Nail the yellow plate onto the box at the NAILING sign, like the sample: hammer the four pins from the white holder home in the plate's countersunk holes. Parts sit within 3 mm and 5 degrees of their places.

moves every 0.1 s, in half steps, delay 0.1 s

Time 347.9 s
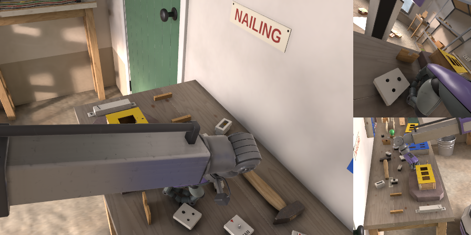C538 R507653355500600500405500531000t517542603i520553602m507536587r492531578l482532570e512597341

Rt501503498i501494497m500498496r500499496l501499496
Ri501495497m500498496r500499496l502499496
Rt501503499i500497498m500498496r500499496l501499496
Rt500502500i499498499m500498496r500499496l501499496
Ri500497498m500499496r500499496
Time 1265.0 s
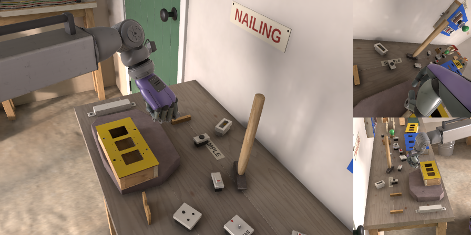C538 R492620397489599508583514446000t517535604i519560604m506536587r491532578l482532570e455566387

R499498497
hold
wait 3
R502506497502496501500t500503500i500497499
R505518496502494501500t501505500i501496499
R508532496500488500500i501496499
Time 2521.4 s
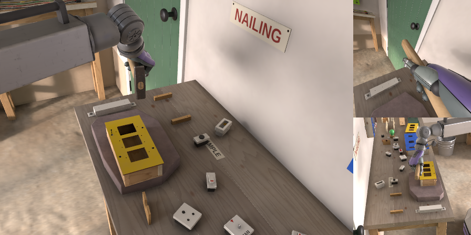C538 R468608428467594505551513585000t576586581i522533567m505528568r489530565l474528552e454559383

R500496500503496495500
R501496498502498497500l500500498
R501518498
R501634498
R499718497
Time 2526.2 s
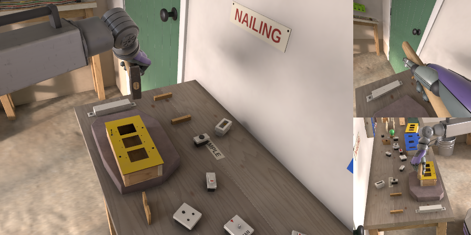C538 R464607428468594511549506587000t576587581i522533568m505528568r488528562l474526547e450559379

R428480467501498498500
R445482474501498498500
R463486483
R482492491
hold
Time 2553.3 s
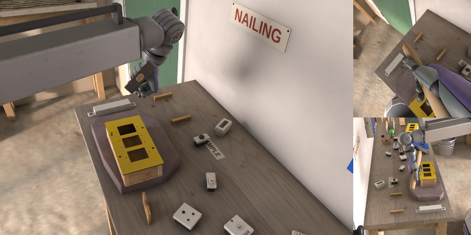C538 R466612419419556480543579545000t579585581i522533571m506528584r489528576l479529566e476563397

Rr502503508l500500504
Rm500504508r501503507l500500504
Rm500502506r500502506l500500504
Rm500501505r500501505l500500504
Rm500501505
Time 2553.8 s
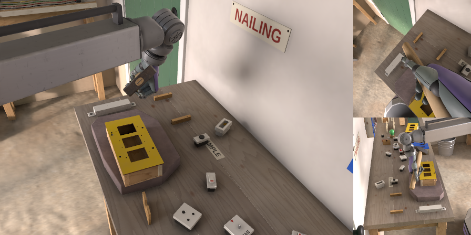C538 R466612419419556480543579545000t580585581i522533572m506533594r491531585l479529572e476563396

Rm500501505r500500504l500500504
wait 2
Ri500498493m500501503r500501504l499500504
Rr500501504
Rr500501504l499501504
Rr500501504l499501504
Rr500501504
Rr500502504l500501503
Rr499502504l500501503
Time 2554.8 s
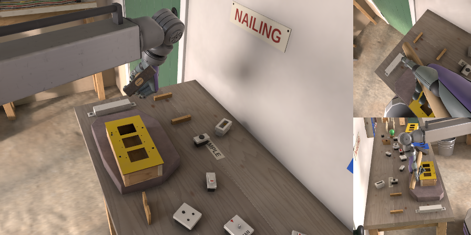C538 R466612419419556480543579545000t580585581i522533572m506535603r491533598l477530583e476563396

hold
hold
Rt508492499r500501502l499501503
Rt503496498
Rt503497497l499501503
Rt502496496l499501503
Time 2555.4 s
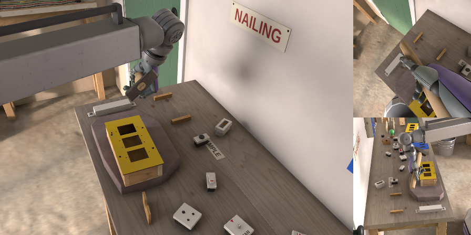C538 R466612419419556480543579544000t586579580i522532571m506535603r490535602l477531588e476563397

Rt502496495l500501503
Rt501495495l500499501
hold
hold
Rt517479496l499500501
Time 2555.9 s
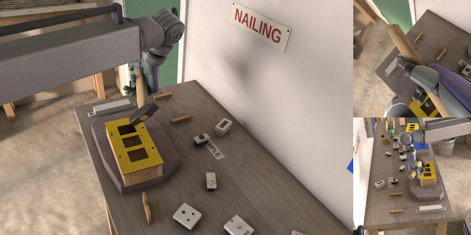C538 R466612419419556480543579545000t589571575i522531568m506535603r490535603l476535594e476563396

Rt519477496l499499501
Rt517476495l500498500
Rt505494499
Rt496508501l502495497
Rt492513503l503494495
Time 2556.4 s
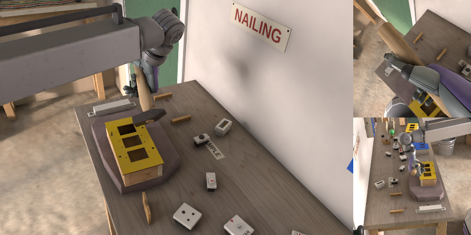C538 R466612419419556480543579545000t608546570i522531567m506535603r490535603l475537597e476563396

hold
Rl499500499
Rt499503499l498503501
Rl498504501
Rt500502498
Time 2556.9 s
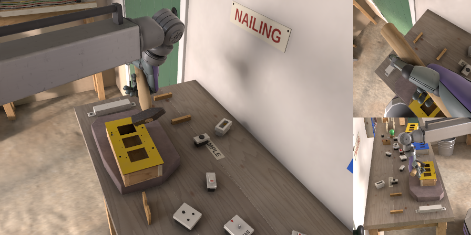C538 R466612419419555480543579545000t602555574i522531567m506535603r490535603l474536596e476564396

Rl500499499
Rl501495498
hold
Rt492514502i500505509m499502491r499508499l498504500
Rt473533507i499506511m499502478r499509487l495520498
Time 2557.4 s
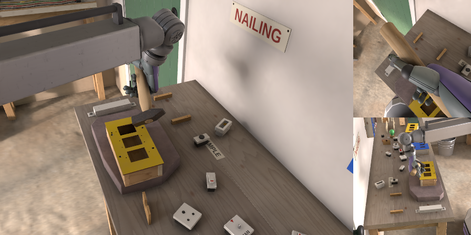C538 R466612419419555480543579545000t603554573i522531567m506535603r490535603l475537596e476564396

Rt462540506l495523496
Rr499500486
Ri500501502m500501500r500493487l499505497
Ri500501501m500501501r500500499l500498499
Rm500501500r500500499l500497499
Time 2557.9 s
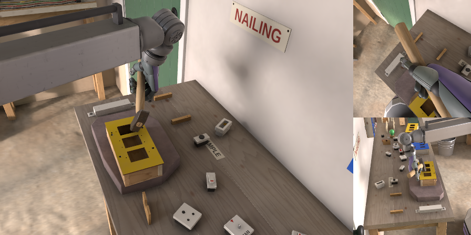C538 R466612419419556480543579545000t581581581i521538579m505537583r489543590l470561593e476564396

Ri500500499r500499498
Rm500500498r500498497l500497498
Ri500500497m500500497
Rr500498497l501497498
Ri500499496m500499495
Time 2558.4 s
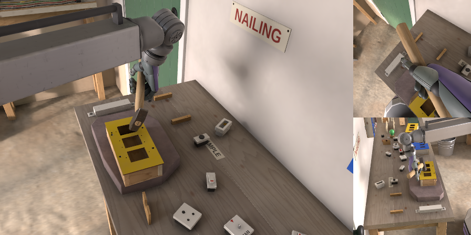C538 R466612419419556480543578545000t580582582i521539579m505538583r489543591l470558592e476563396

Ri500499496
Ri500499496r500498496l500498499
Ri500499496m500499495
Rt485513498
Rr500498497l500498499
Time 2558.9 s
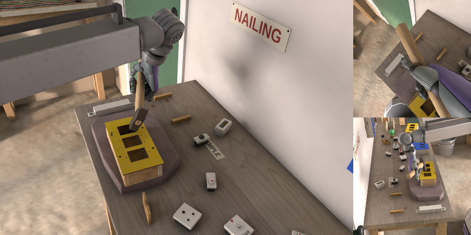C538 R466612419419556480543578545000t580582582i521539575m505537581r489542590l471557591e476563396

Ri500499496r500498497
hold
Rr500498496l500498499
Rm500499495
Ri500499496
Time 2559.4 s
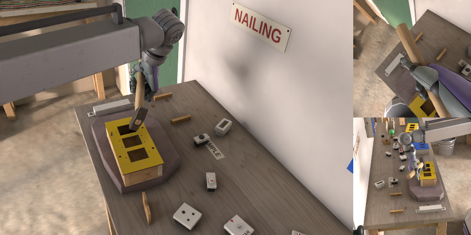C538 R466612419419556480543578545000t581581582i521538575m505537581r489541589l470555591e476563396

R495492497495498497500
R486484496494496491500
R470472495491494485500r500498496l500498499
R455460492488490475500
R444456490484488470500
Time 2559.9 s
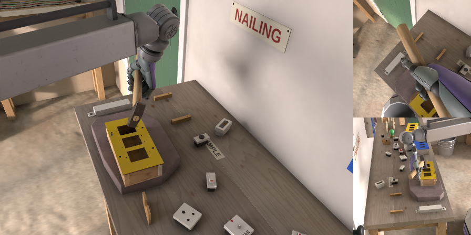C538 R463610418423559476546578544000t580582583i521538574m505537580r489540589l470554590e472560397

R440462489483486467500m500499495l501498499
R441472488482486469500r500498496
R441480488482484469500
R450484489484486470500i500499496l500498499
R459488490488490475500
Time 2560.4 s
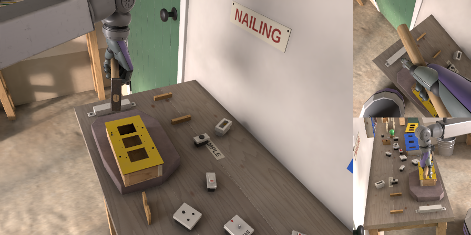C538 R450604416443572460560569540000t580582583i521538574m505536579r489539588l471553590e448550402

R474492492489494483500
Rr500498496
R497496498497498498500
hold
hold
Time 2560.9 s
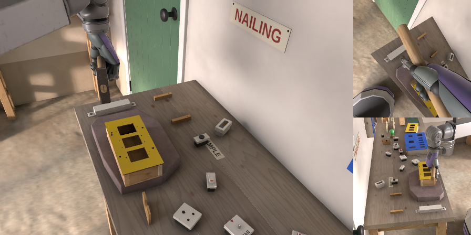C538 R444603414454575453565565539000t579582583i521537573m505536579r489539588l471552590e437549403

Rl500498499
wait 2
R502498501500498500500m500499495r500498496
R505500503501498503500
R504500501501498503500i500499496
R501520498
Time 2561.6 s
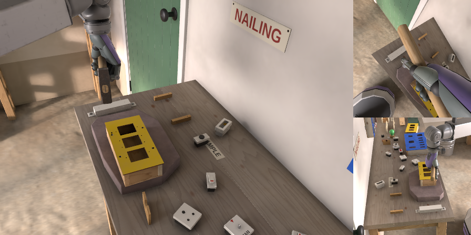C538 R445603415453575453564565540000t579582583i521537573m505535579r489538587l471551589e438549403

R499634497
R501718498r500498496l501498499
R499570497i500500496m500499495
R499348497l500498499
R496300495r500498495l500498498
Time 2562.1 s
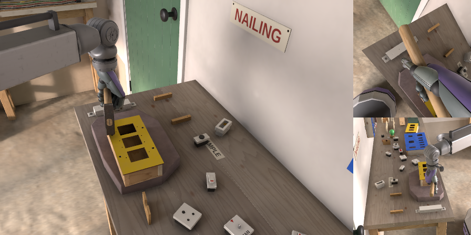C538 R445622415452574453563566541000t579583582i521537573m505535579r489538587l472550589e439571404

R496424495
R500622500r500498496
R503720499m500499495l500498499
R501570498l500498499
R499346497
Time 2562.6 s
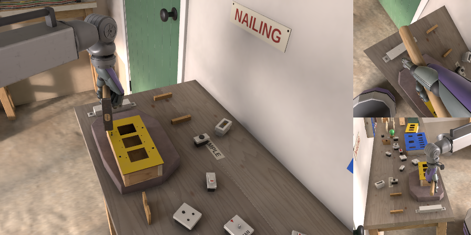C538 R445631415452574453563566540000t578584582i521537573m505534578r489537586l471548587e438569404

R498296496l500498498
R497422493
R501622498m500500495r500498496
R501722498l501499499
R500572500m500500495l501499499
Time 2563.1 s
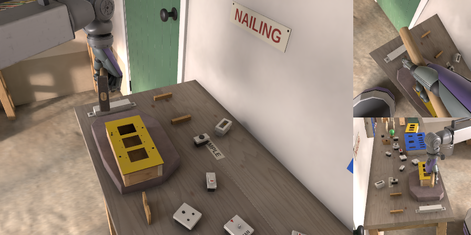C538 R445619415453575453564566541000t578584582i521537572m505534577r489536585l471546586e438557403

R501348498
R498294496
R497424493
R500620500m500500495r500498496l500499499
R502720501
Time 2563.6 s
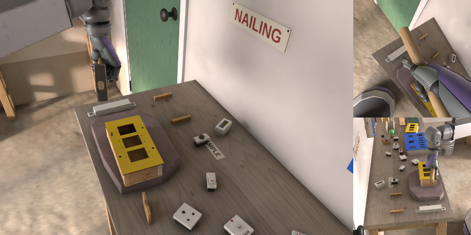C538 R445607415453575454564565541000t578584582i521537572m506533577r489535585l472546585e438550403

R498568499i500500496l500499499
R499346497
R499298494r500498494
R497404493l500498498
Rm499500495
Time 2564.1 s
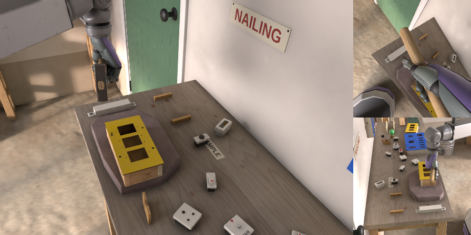C538 R445604415453575454564565541000t578584582i521536572m506533576r489535584l472545585e438551403

Rr500498495
hold
R499494497
hold
hold
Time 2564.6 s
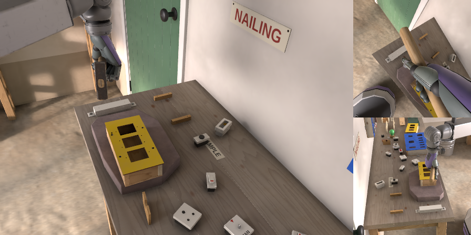C538 R445603415453575453563566541000t578584582i521536572m505533576r489535584l472545585e438550403

hold
R500496500501498498500
R500498500506496499500
R500498500513492499500
R500498500518490498500
R502496501518492498500
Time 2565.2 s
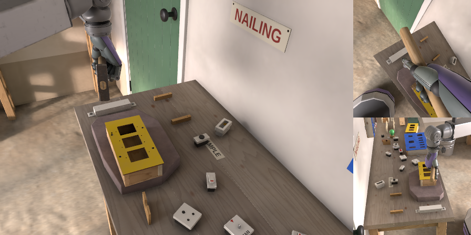C538 R445604415454578456562563547000t578584582i521536572m505533576r489535584l472545585e438550402

R501496498513494499500
R501496498
R499518497
R500634500
R499720497
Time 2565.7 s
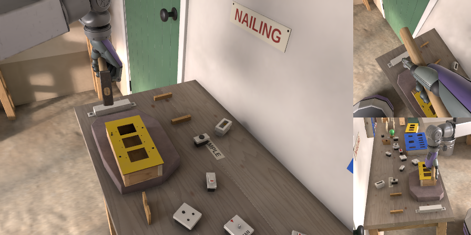C538 R445607416456581461560558555000t578584582i521536572m505533576r489534584l472545584e438550397

R499570497m500500495l500499498
R499346497
R498298496m500499494r500498495
R496422495l500499498
R500622500i500500496l500499498
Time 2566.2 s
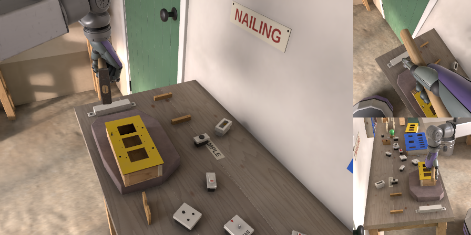C538 R445604416457582462560558555000t577585582i521536572m505532576r489534583l472544582e438551397

R503720499
R501568498m500500494l500499498
R501346496
R497300493
R497424493
